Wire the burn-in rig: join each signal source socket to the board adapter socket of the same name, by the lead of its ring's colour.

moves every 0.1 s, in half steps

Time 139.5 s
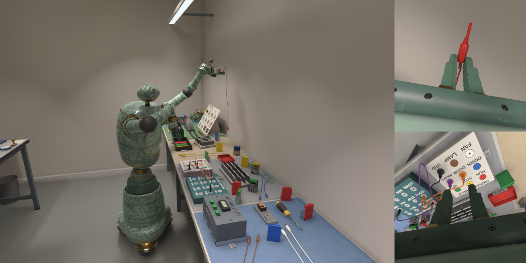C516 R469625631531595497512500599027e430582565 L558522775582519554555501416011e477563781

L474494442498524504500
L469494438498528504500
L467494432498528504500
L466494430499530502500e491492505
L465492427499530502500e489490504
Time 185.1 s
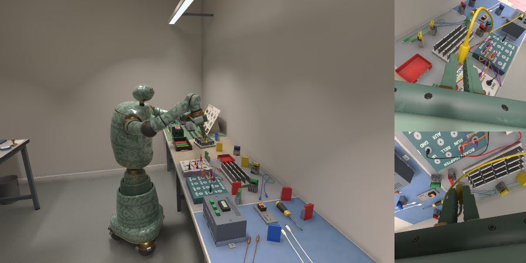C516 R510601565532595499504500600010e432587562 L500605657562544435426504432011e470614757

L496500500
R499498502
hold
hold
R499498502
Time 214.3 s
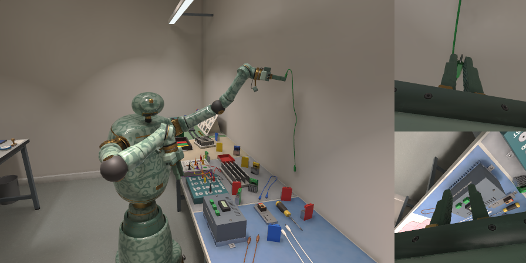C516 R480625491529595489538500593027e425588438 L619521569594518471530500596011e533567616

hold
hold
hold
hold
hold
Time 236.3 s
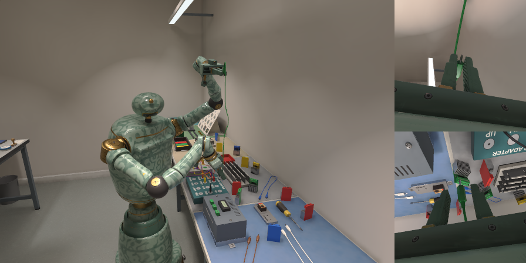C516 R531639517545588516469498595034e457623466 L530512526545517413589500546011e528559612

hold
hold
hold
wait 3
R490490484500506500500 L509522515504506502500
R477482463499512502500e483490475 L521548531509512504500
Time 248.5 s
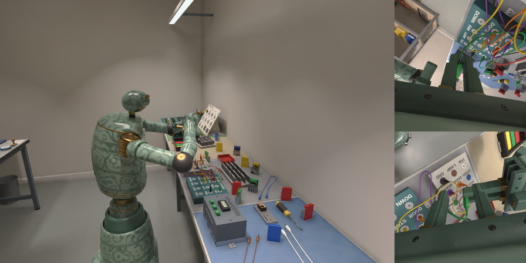C516 R482619593486576563503436577040e482609493 L488628600496566425589537527011e447624690

R520518518
hold
R499500502500500500500 L497498501
hold
R502502501500500500487
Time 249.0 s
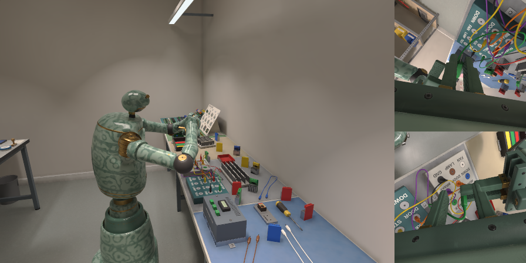C516 R484621595485576564503436577040e483611496 L488628600496566425589537527011e447624690

R514510508504500502500
R526518516505502502500
R529520518
R525516513502500501500
hold
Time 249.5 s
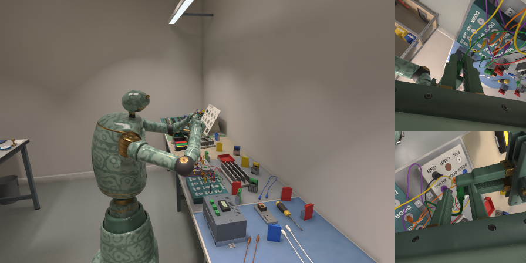C516 R491625598484574566505434575027e483615498 L488628600496566425589537527011e447624690

R502500501500500500473
hold
hold
hold
L498500499500500500516
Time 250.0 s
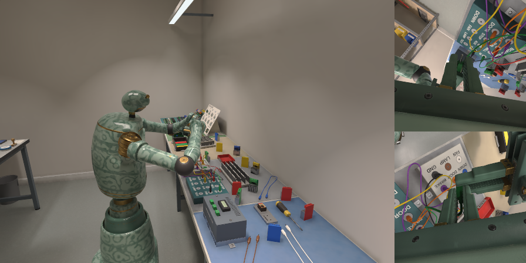C516 R491625598484574566505434575010e483615499 L488628600496566425589537527012e447624690

hold
hold
hold
L500494504
L502476525
R504502506497500497500 L499460550502498501500
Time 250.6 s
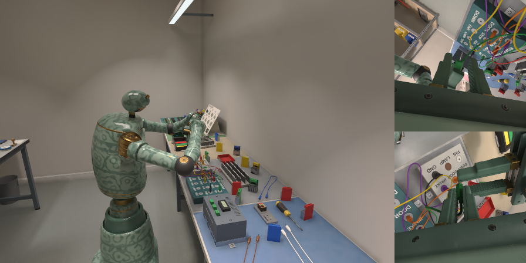C516 R491625598484574566505434575010e483615499 L488626602496566425589537527027e447623691

R529516528485500484500 L492456571509490504500
R555534553468498468500e533474587 L483462587518478508500
R574548569451496454500e536458624 L468484600533456515500
R581560569439494446500 L452504606547436521500
R569580551434494446500 L447514603551424519500
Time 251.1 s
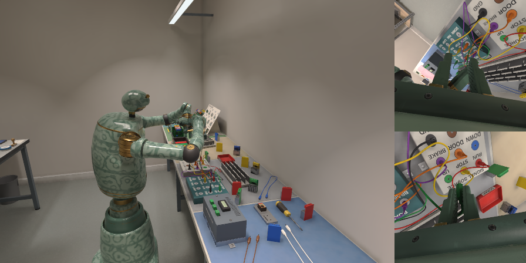C516 R506635612507593537486464592010e490606524 L482620626509582443571535561027e435606707

R551598532438492452500 L448516600551416514500e439422547
R528598515459494468500 L447518599546414505500e440434536
R512588503481498485500 L447516599542416499500e440442530
R501562498 L451512583531436494500
R499542497 L460508563520456494500
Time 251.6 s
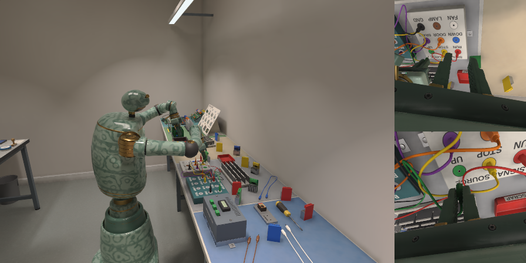C516 R513659616529595507478500598010e489610541 L467625651529595493506505600027e418590717

R498522499 L477504536511476496500
L492502512
hold
hold
hold
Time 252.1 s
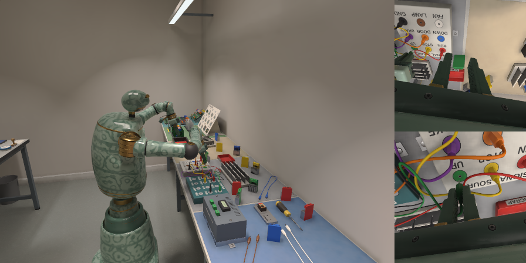C516 R513662616529595507478500598010e489612541 L465625656531595501495500600027e415588719

hold
hold
R505500502
R508500506 L500498500
R505510504
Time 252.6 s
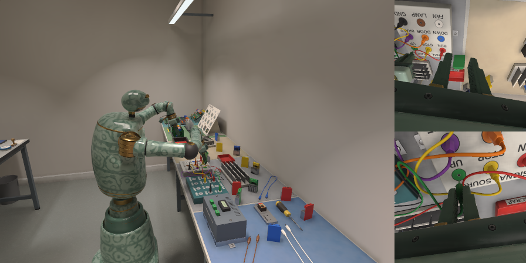C516 R514662617529595507478500598010e489612542 L465625656531595501495500600027e415588719

R498516499
R486512496
R475504493
R469500490
R471498491
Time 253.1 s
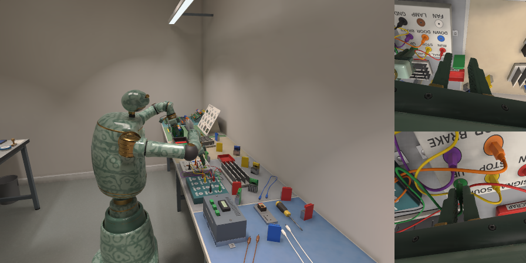C516 R510664616530595507478500598010e489614540 L465625656531595501496500600027e415588719

R486498496
R504498502
R522498505
R533498509
R524498506
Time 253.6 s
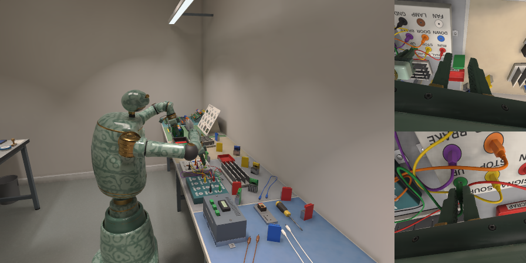C516 R512664616529595506478500598010e488614541 L465625656531595501495500600027e415588719

hold
hold
hold
hold
R500500500
R498506499
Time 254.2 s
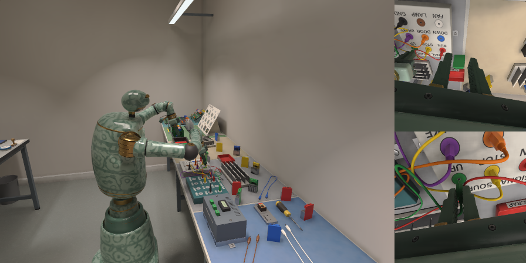C516 R513664617529595507478500598010e488614541 L465625656531595501495500600027e415588719

R498512499
hold
hold
hold
R498506499
R498512499
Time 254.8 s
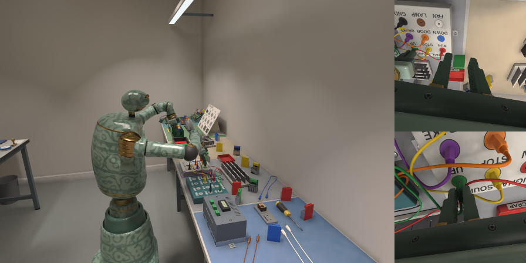C516 R513666617530595507478500598010e488615541 L465625656531595501495500600027e415588719

R500526500
R503538499
R503532499499500502500
hold
hold
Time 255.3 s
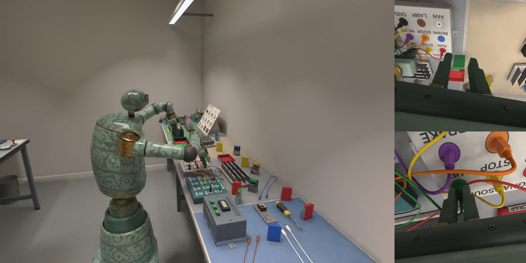C516 R513668617530595507478500598010e488617542 L464625656531595501496500600027e415588719

R501512498
R499500497499500502517
R499498497
hold
hold
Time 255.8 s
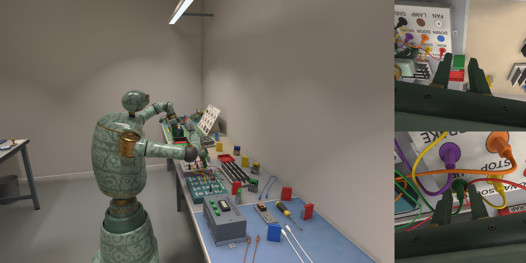C516 R513668617530595507478500598027e488616541 L465625656531595501495500600027e415588719

R498490499 L500496491
R498456499 L506484452502500501500
R498416499 L515474414
R497388497 L518494407
R498382490498498499500 L519518425
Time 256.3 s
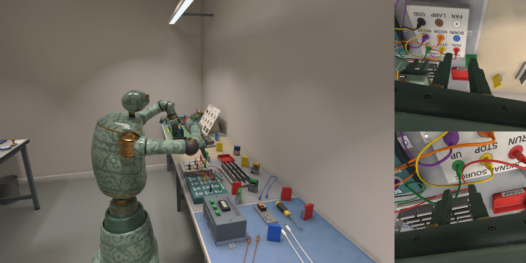C516 R513649616530595507478500598027e489606541 L468623640531595502495499600027e429581709

R515404461495494502500e507446470 L512520459
R538436425493486506500
R552464400491478509500
R554476390491474511500
R555486389489470515500
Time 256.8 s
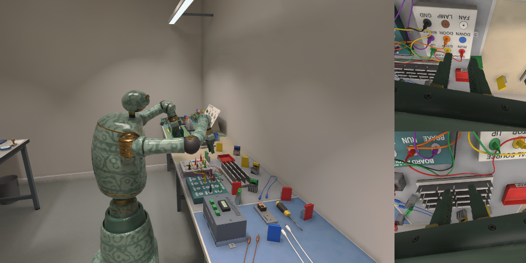C516 R524635593522597505460504592027e491598526 L469625637531595502495500600027e434581705

R555490387489468515500 L498500499
R555492389489466515500e493512448
R555490389489466515500e493510462
R554492390492468514500
R554494390494470513500
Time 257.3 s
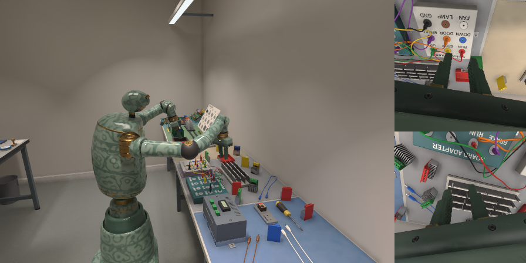C516 R539633563507600502433503574027e489600512 L469625637531595502495500600027e434581705

R554502390494472513500
R552510399495476511500
R540520421496486505500
R526526448
R513518475
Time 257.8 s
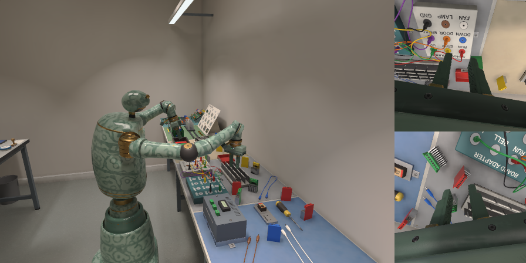C516 R550638542500600500423500564027e488602510 L469625637531595502495500600027e434581705

hold
hold
hold
hold
B501494504
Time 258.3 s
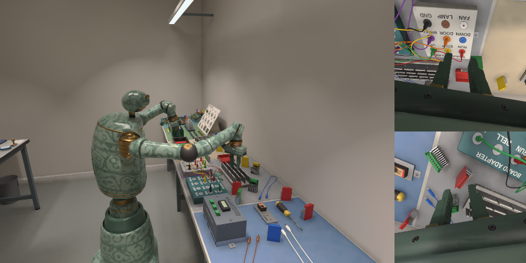C516 R551638542501600500423501564027e488602510 L469625637531595502495500600027e434581705

R498498499 B503482510
B505469518
B506459524
B508451529
B509444534
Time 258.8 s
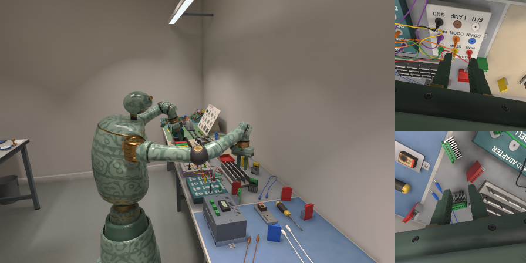C516 R561637538501600500418501557027e500602501 L472625625531595504487500599027e432581693

B510439536
B510438536
B510441535
B510444534
B508451529
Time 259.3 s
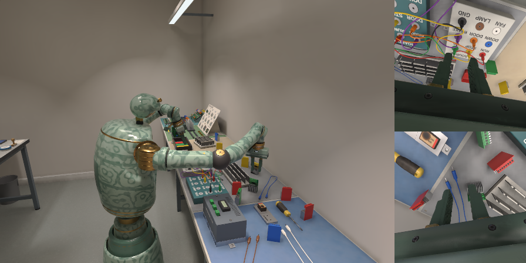C516 R579638533501600500411501546027e523602489 L479625608530595508474500597027e430581669

B506460523
B504471517
B503483510
hold
hold
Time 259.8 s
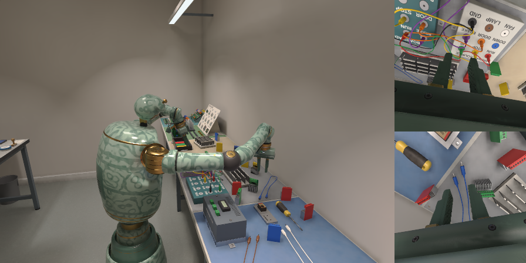C516 R585638531501600500409501542027e534602484 L482625602529595510470500595027e431581659

hold
hold
hold
hold
hold
hold
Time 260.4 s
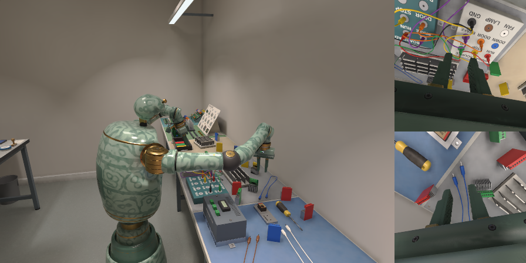C516 R585638531501600500409501542027e533602484 L482625602529595510470500595027e430581659

hold
R498538499 L502498501
R496580500 L504498502
R497606501
R497610501502500501500
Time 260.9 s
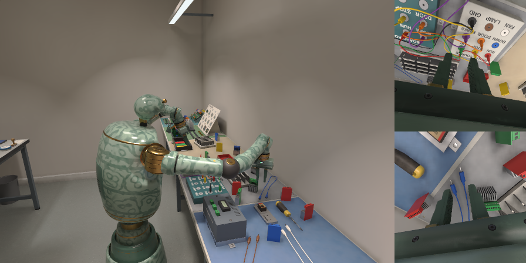C516 R585655532500600500409501542027e533611483 L483625602529595510470500595027e431581659

R496594500
R496568500
R498534499
R498510499
hold
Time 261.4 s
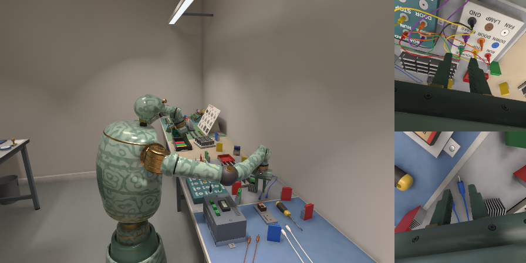C516 R584668532500600500409500542027e531619482 L483625602529595510470500595027e431581659

hold
R500534500500502500500
R501566498
R501566498 L500500500
R500544500
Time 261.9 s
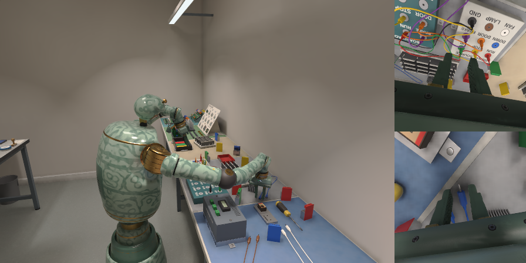C516 R585680531500600500410500543027e530624484 L483625602529595510470500595027e431581659

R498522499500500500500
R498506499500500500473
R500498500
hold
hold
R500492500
